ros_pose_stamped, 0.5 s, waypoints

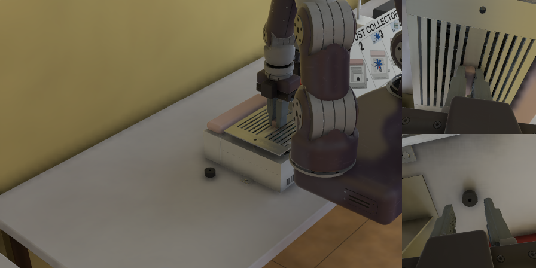R 391 -212 60, 1 1 -100, 100 0 1, 44. L 310 2 118, 1 0 -100, 100 0 1, 13. Base. Camera -544 1143 924, 60 -62 -51, -73 -68 -4
right_pose: {position: {x: 0.3908, y: -0.2123, z: 0.0600}, orientation: {x: 0.706, y: 0.708, z: 0.005, w: 0.001}}
right_gripper: {position: 0.0439}
left_pose: {position: {x: 0.3099, y: 0.0023, z: 0.1178}, orientation: {x: 0.708, y: 0.707, z: 0.003, w: 0.003}}
left_gripper: {position: 0.0134}
base: {forward: 0.0000, left: 0.0000, turn_left: 0.000}

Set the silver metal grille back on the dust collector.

right_pose: {position: {x: 0.3917, y: -0.2127, z: 0.0600}, orientation: {x: 0.706, y: 0.708, z: 0.005, w: 0.001}}
left_pose: {position: {x: 0.3091, y: 0.0044, z: 0.1151}, orientation: {x: 0.707, y: 0.707, z: 0.001, w: 0.003}}
left_gripper: {position: 0.0000}
